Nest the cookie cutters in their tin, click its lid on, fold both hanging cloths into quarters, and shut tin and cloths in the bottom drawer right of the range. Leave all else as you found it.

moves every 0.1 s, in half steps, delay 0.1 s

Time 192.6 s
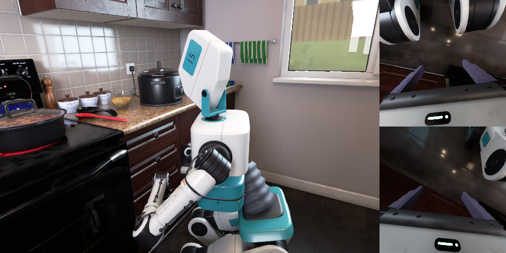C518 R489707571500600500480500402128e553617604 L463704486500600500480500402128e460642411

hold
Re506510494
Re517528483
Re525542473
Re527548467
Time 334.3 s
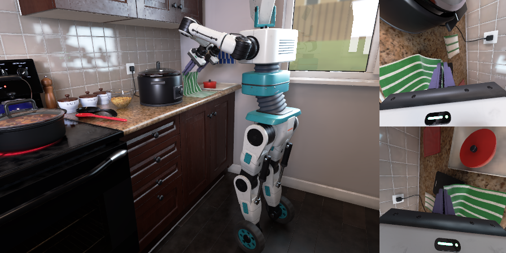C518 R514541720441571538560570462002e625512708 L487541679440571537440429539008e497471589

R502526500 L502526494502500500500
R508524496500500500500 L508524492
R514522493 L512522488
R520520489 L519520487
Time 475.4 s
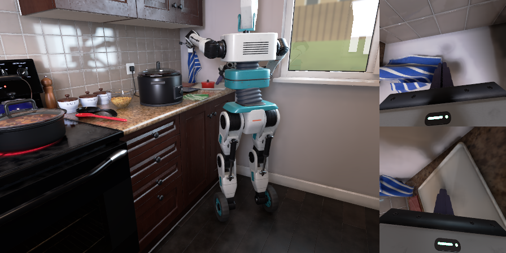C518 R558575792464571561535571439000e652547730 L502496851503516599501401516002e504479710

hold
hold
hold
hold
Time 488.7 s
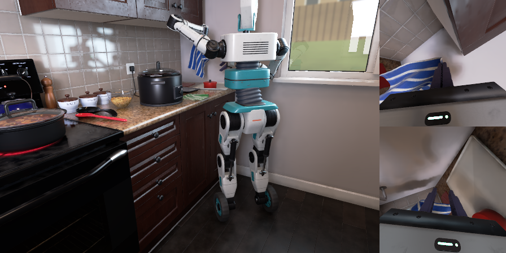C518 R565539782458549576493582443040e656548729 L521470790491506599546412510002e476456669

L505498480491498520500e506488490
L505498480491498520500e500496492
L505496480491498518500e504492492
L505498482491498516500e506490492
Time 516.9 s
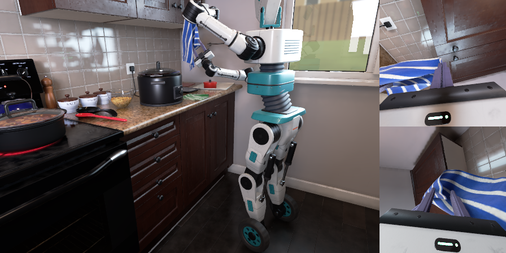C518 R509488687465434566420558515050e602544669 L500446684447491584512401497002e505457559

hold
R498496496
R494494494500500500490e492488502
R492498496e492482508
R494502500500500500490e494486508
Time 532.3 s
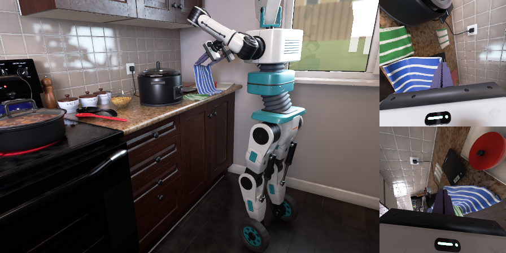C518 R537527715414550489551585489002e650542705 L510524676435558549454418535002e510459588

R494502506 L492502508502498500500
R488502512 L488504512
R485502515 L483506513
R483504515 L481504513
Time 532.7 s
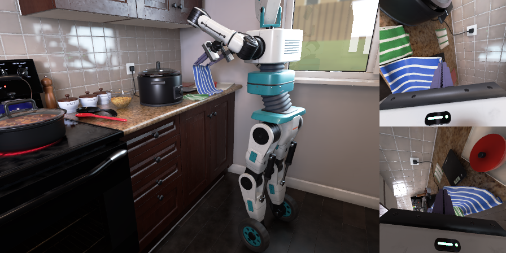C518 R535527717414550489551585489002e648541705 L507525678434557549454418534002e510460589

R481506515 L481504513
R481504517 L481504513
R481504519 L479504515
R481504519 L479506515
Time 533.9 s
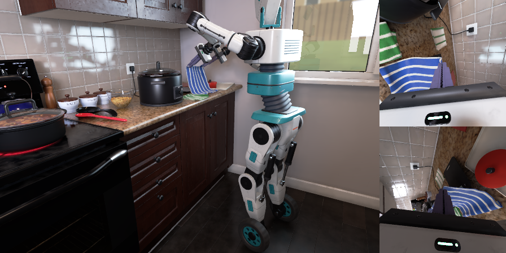C518 R524529727414550489551585489002e638536706 L496527687434557549454418534002e508464591

L498500500
hold
hold
hold
hold
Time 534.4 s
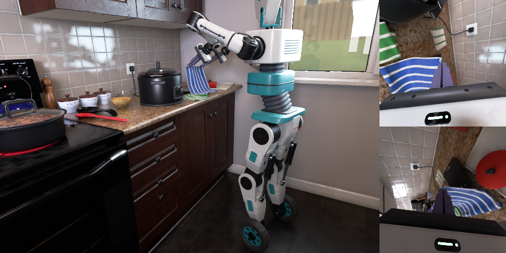C518 R524529727414550489551585489002e638536705 L496527687434557549454418534002e508464590

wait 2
R506494496 L506494496
R512486492 L510486492498500498500
R518476491 L516476489
R521470487 L521472487498500498500
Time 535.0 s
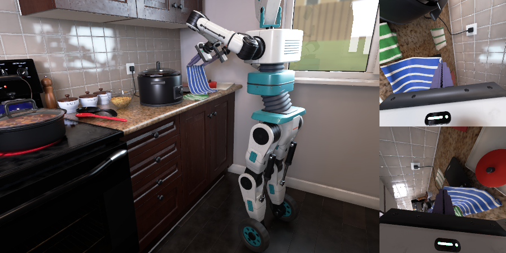C518 R526526726414550489551585489002e639536706 L498524686435558549453419535002e509462589

R523466485500500498500 L523466485
R525464485 L523466485498502498500
R525464483500500498500 L525464485
R525464483 L525464483498500498500
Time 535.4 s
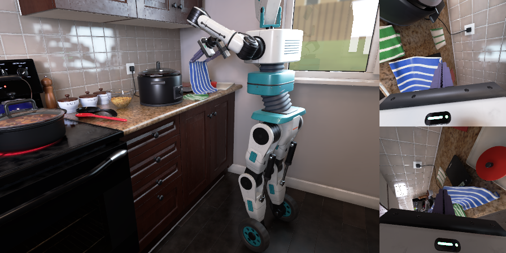C518 R532519722415551490552585489002e642534708 L503517682436559549453419536002e510458586

R525464483 L525462485
R527464483500498498500 L525464485498500498500e512474488
R525464485e500486506 L525464483498500498500e513474486
R525464485500500498500 L525466483498500498500e511480486
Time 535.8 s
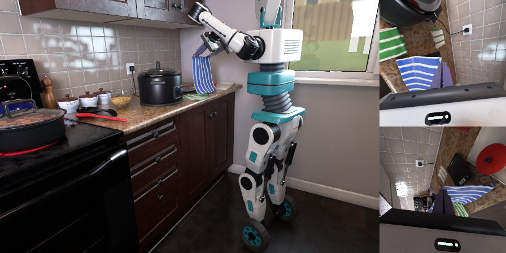C518 R537511719415552490553584489002e643531709 L508509679437560549452420537002e512455584

R525466483 L525468483498500498500
R527468481500500498500 L527468483498500498500
R531472481 L529472481498502498500
R533476479502500496500 L531476481498502498500
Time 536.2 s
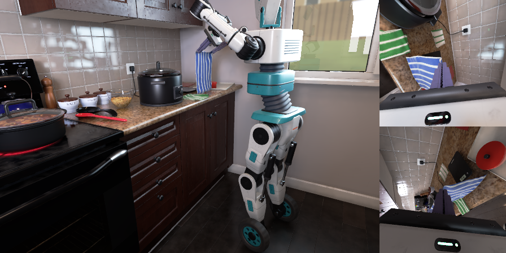C518 R543504715415552490553584489002e644528711 L514502675438562548451421538002e514450581

R533482477 L533482479498502498500
R535486477500498496500 L535486477498502498500
R539490477 L537490475498502496500
R539492475500500496500 L537492475496500496500e514482491
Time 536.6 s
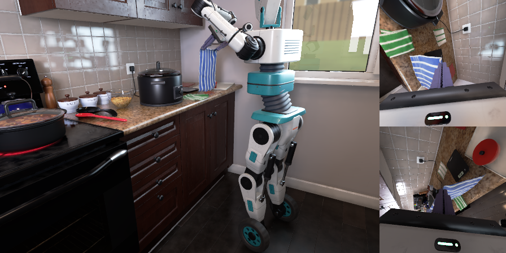C518 R552500710417554490555583490002e648526712 L523498669440563549451423540002e516447578

R539494473500500496500 L537492475496502498500
R539492473500498496500 L539492475498502498500
R539492475 L539492475498502496500
R539492475500500496500 L537494475496502496500
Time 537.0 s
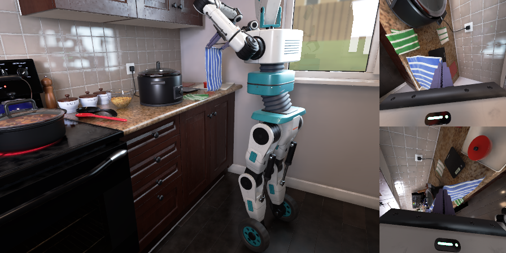C518 R559498704418556490557582490002e652526713 L530496664442565549450424541002e518444577

R535494477500500496500 L533492477
R529494481500498496500 L529494481498502498500
R523496485 L523496487
R514496491500500498500e516490505 L514498491
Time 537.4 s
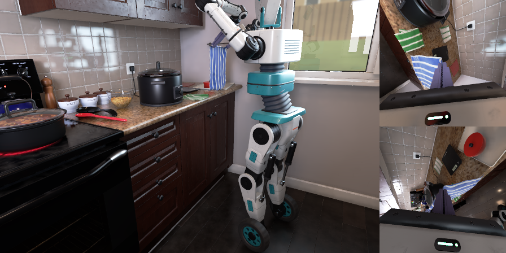C518 R567497699419558490559580490002e656524714 L538495659444567549449426543002e521442576

R508498494 L508498494
L502500498498500500500
hold
hold
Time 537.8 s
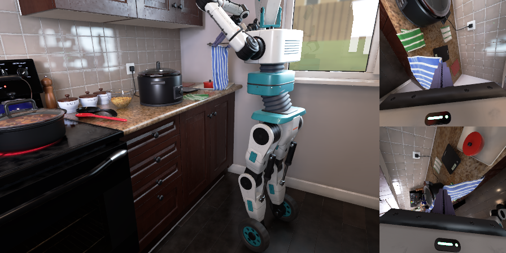C518 R568496699420559490559580490002e657523714 L539494659444567548449426544002e521442576

hold
hold
hold
hold
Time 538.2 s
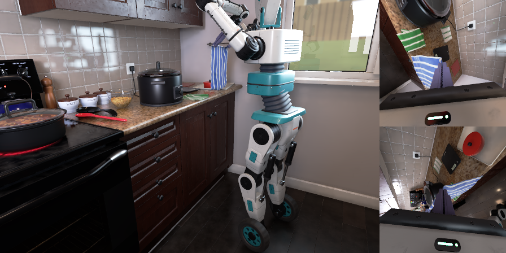C518 R568497699420559490559580490002e657523714 L539495659444567548449426544002e521442576

hold
hold
hold
hold
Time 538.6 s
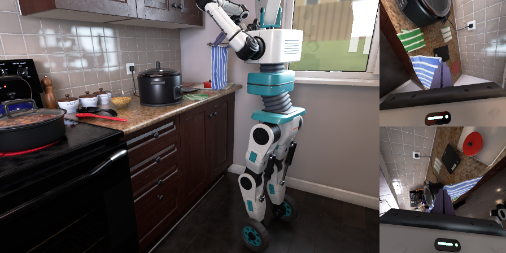C518 R568497699420559490559580490002e657523714 L539495659444567548449426544002e521442576

hold
hold
hold
hold
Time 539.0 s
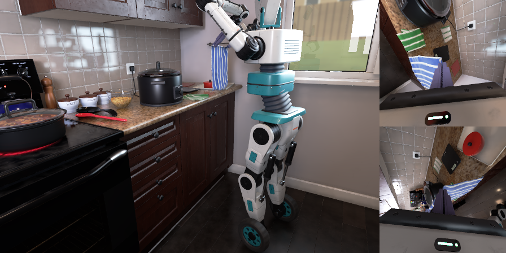C518 R568497699420559490559580490002e657523714 L539495659444567548449426544002e521442576

hold
hold
R504504498500500498500 L506502496
R510510494 L512506492500502498500
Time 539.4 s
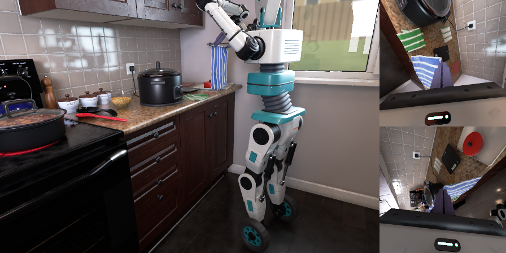C518 R568497698420559490560580490002e658523714 L539495658444567548449426544002e521441576

R518514491500500498500 L518512489
R523516487500500496500 L521518487498502496500
R523522487 L521520487e508494504
R518526489500500496500 L518524489496500498500e506492504
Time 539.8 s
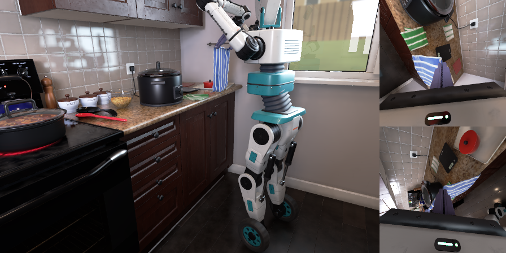C518 R573501696421560491561579490002e662525713 L544498656446568549449427545002e522441576

R512530492 L514528491496502498500
R508532496 L508534494
R504534498 L502536498
R500536500 L500534500
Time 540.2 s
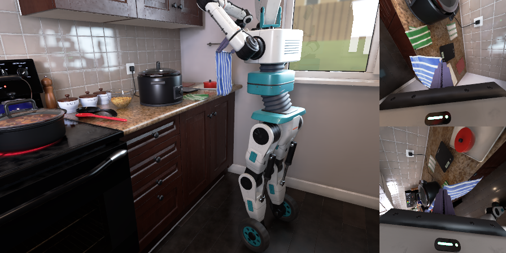C518 R575508695422561490562578490002e667530711 L546505654447570548448428547002e522441579

R494532504 L496530504
R490526508 L490526506500498500500
R482516511500500500500 L482518511
R475508517500500502500 L475510517502498502500
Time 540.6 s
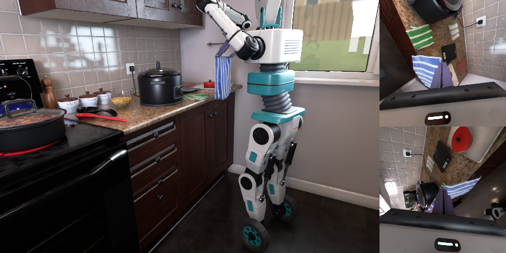C518 R572513696421561490562578490002e668534709 L543511656446569548448428546002e521443582

R471504519 L471504519
R469504521500500502500 L471502519502498502500
R469502521500500504500e476508497 L469500519e492504496
R469502521 L469502519502498502500
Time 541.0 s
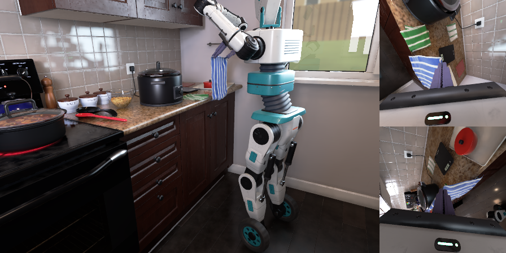C518 R566514701420560490560579490002e663535709 L537512660444568548448427544002e519445582

R469502519500500504500 L469500519
R469502521 L469502519502498502500
R469504521500502502500 L471504521504498504500
R469504521500502502500 L471506521
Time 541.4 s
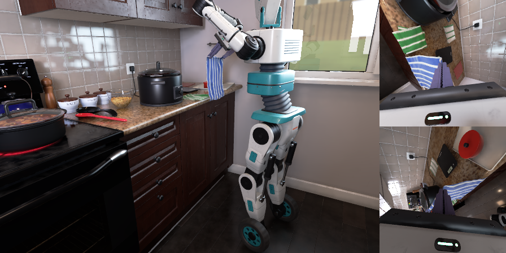C518 R558515705419558490559580489002e659535709 L530512665442566548449425542002e517447582

R471506519500500504500 L471508519502498502500
R469510519 L469510519502498502500
R471510519500500502500 L471510519502500502500
R471508519500500504500 L471510519502498502500
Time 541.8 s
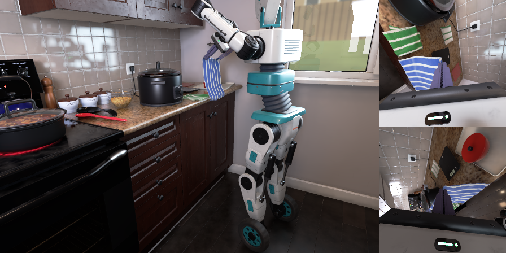C518 R552517710418556489557581489002e655536709 L523515669441564549450423541002e515450583

R469510519 L471510519504498504500
R471510521502502502500 L473510519e498506504
R471510519502502504500 L471510519502498502500
R471510519500500504500 L471510519502498502500
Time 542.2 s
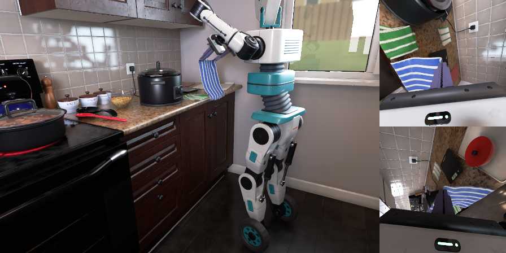C518 R546519713417555490556582489002e652536708 L518516673439562549451422539002e514452584

R471512519 L471512519502498502500
R469512519500500502500 L471514517502498502500
R471516519 L473516517502500502500
R473518517500502502500 L473516517502500502500
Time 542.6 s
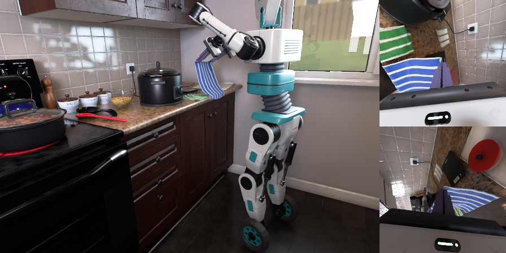C518 R539522718416553489554583489002e649537708 L511520677437561549452420537002e512455586

R473518517500502504500 L473518517502500502500
R473518517 L473518517502500502500
R473518517500500502500 L473518515502498502500
R473518517 L473518515e498510510
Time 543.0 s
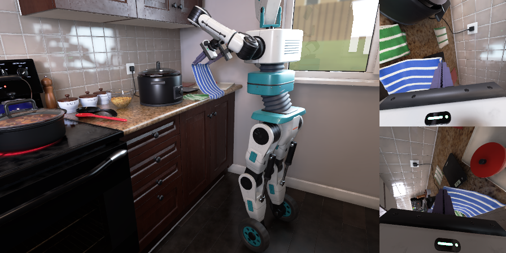C518 R533526722415552489553584489002e645538706 L505524681436559549453419536002e511458588

R475516517500500502500 L477516515e498508508
R479514513 L481514513502500502500e498510506
R486510509 L486510509
R490506508 L490506508
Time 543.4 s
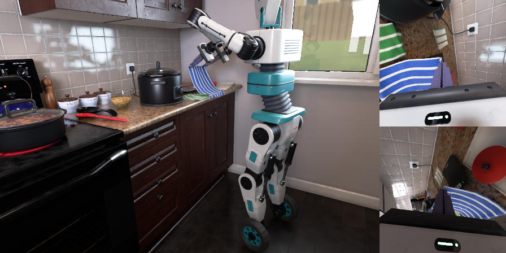C518 R528530725415551489552585489002e641538706 L500527685435558549454418535002e510461590

hold
hold
R500500500500500502500
hold
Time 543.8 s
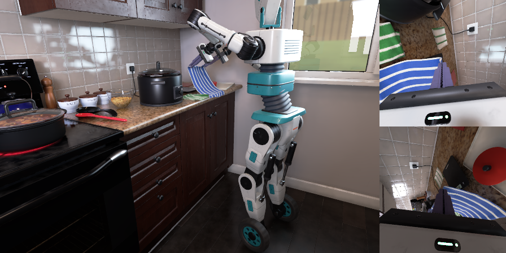C518 R527530725414550489551585489002e641538705 L499528685435557549454418535002e510462590

hold
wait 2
R498502502 L494502502
R494504504 L490506506502498500500
R488504508 L488508508
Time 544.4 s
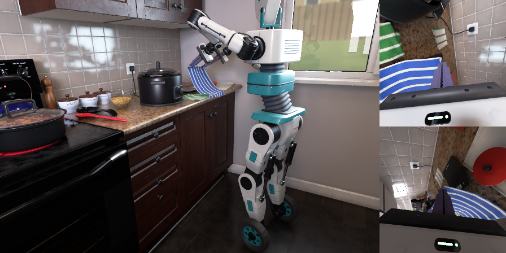C518 R527530726414550489551585489002e641538705 L499528685435558549454418535002e510462590

R484506511502502500500 L486508509
R482508511 L484508511
R480508511 L482510511
R479508513 L481510513
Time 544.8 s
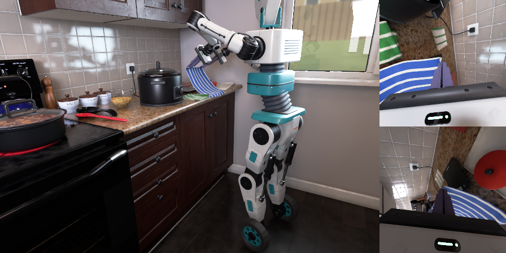C518 R524531728414550490551585489002e638537705 L496530687434557549454418534002e509464591

R481508513500500500500 L482510511
R481508513 L482508511
R479508513 L482510511
R479508513 L482510511
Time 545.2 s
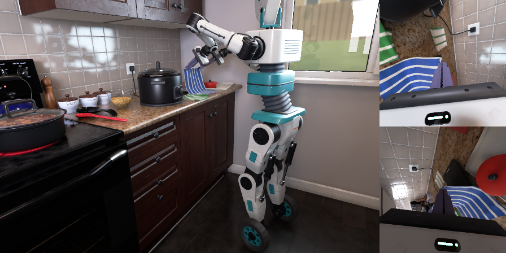C518 R519533731414550489551585489002e633535705 L491532690434557549454418534002e508467593

R481510513 L483510513
R484508511 L484508511
R486506509 L486508509e502502506
R488504508 L490506506
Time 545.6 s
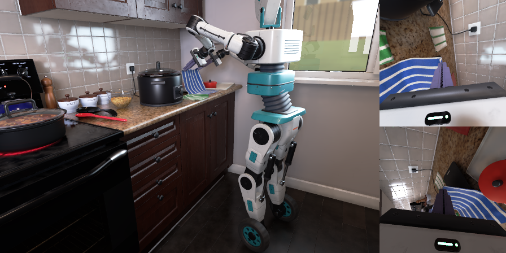C518 R515535734414550490551585489002e630533704 L487534693434557549454418534002e508468594

R492504506 L494502504
L496502502
hold
hold
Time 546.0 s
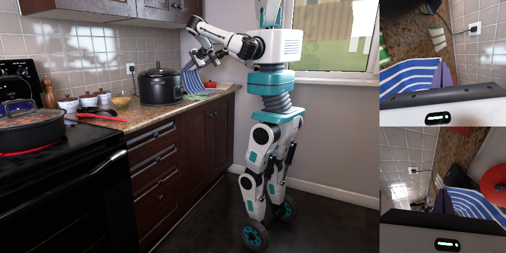C518 R513536735414550490551585489002e629532704 L486535694434557549454418534002e508469594

hold
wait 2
R504502498 L506502498498500500500
R510506496 L512506494
R516512497 L518510493
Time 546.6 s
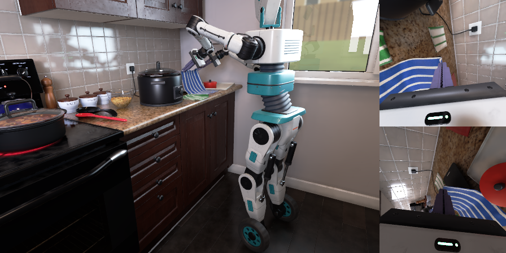C518 R514537734414550490551585489002e630534704 L487536693434557549454418534002e508469595

R520516495498498500500 L520514491500502500500
R524516493 L523518487
R528516491 L523518485
R528516491 L525518485
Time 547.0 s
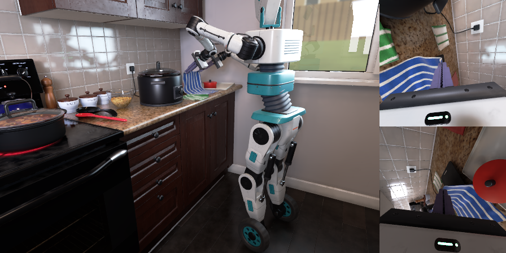C518 R519540733414550489551585488002e635538704 L492539690435557550454418535002e508469595

R526516491 L527518487
R526516489 L527518485
R528516489 L527516485e508498510
R529514487 L527516485
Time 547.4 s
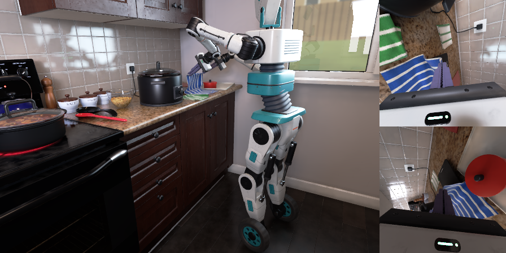C518 R526544730414550489551585489002e642542703 L498543687435557550454418535002e508470596

R526514489 L525516485
R526516489 L525516483
R526516489 L525516483
R526518489 L525518485
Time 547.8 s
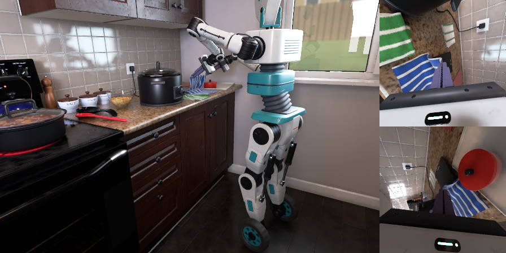C518 R531547727414550489551585489002e648546701 L504547684435557550454418535002e509471598

R524520491 L523522487
R522522491 L521524487
R520524491 L519526487
R520526493 L517524487
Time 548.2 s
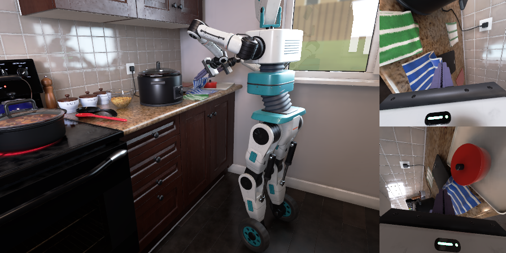C518 R536551725414550488551585489002e653549700 L509551682435557550454418535002e509473600

R520526493 L519526487
R520526493 L519526487e509510518
R518526493e521518483 L519526487
R518526493 L517528487
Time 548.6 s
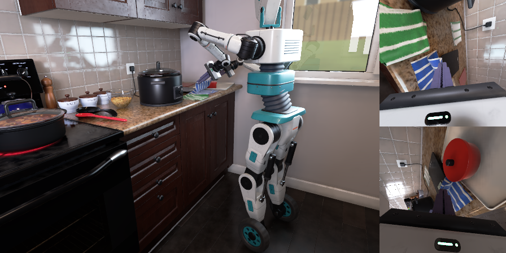C518 R541558722414550488551585489002e659553696 L513557679435557550454418535002e511476604

R516528493 L516530489498498500500
R516528495 L514528491
R516530497 L512528490
R512528496 L510526490
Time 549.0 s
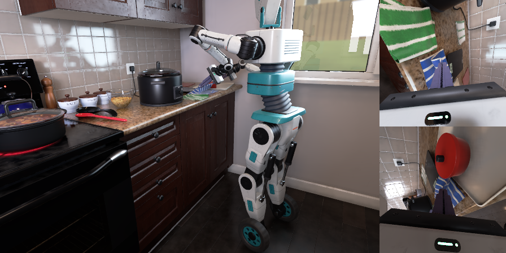C518 R544563720414550488551585489002e663556694 L516563677435558549454418535002e512479606

R510524496 L508526492
R508518498 L506520494
R504512502502502500500 L504512496
R502506502 L500506498
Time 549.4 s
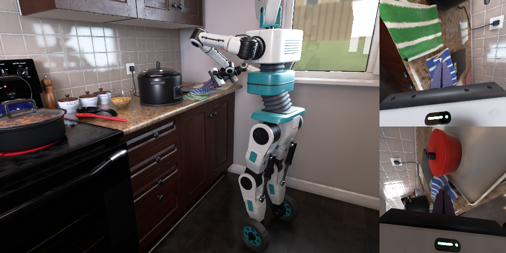C518 R546568719414550489551585489002e666558691 L519568675435558549454418535002e513484609

L498502498
hold
hold
R498494508 L494492502
R494486512 L488484504
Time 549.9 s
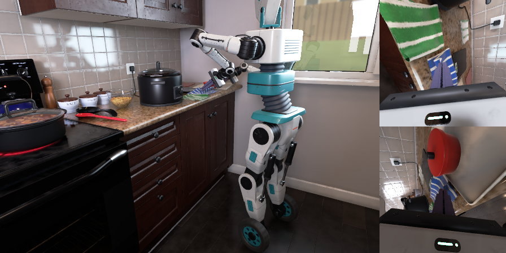C518 R546568719414550489551585489002e666557691 L519568675435558549454418535002e512484609

R489478514 L486476505e498478490
R487472514 L484472505e500476490
R485468515 L482468507e497476486
R483466515 L480464507500498500500
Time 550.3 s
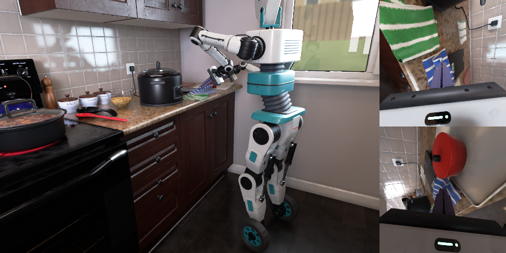C518 R544564720414550488551585489002e663556693 L516564677435558549454418535002e512480607

R483464515 L480464509
R485464517 L480464509
R483466517 L480464509
R479468517 L478468511
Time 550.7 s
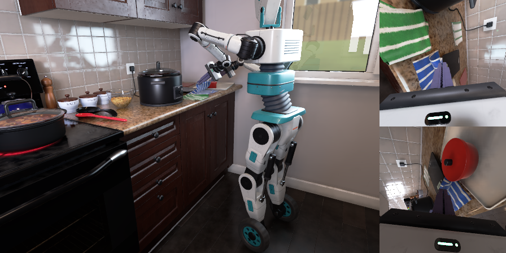C518 R540556723414550488551585489002e657552698 L512555679435558549454418535002e510474602

R477470519 L473470513
R475472519 L471472513
R473472521 L471472513
R471474521 L469472515e499484486
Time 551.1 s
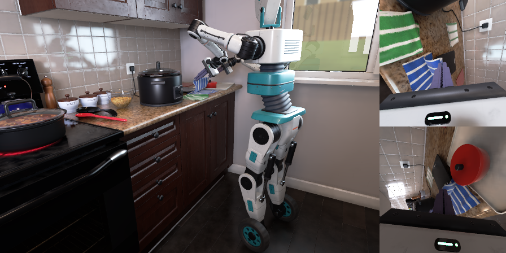C518 R534549726414550488551585489002e650547701 L507549682435558549454418535002e509472599

R473474519 L469474515e500484488
R473476519 L469474515e498488488
R471478521 L469476515e496492490
R471480521 L467478517e496496492
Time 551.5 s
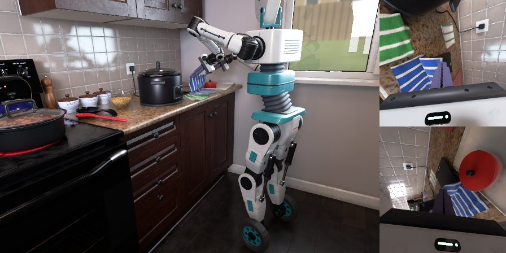C518 R528544729414550488551585489002e643543703 L501543686435558549454418535002e509469597

R469484523 L465484519e498498494
R467490525 L465490519e498500496
R465494525 L463494519
R467498525 L463498519
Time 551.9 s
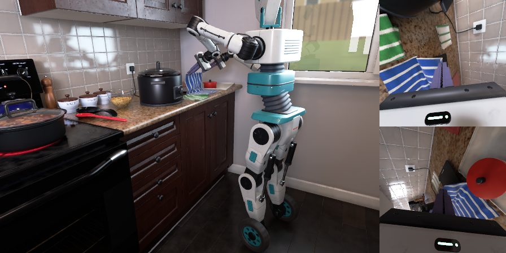C518 R521541734414550488551585489002e635538704 L494540690435558549454418535002e508470596

R469502523 L465502519
R471506521 L469504517
R479512517 L478510511
R486516511 L484516507
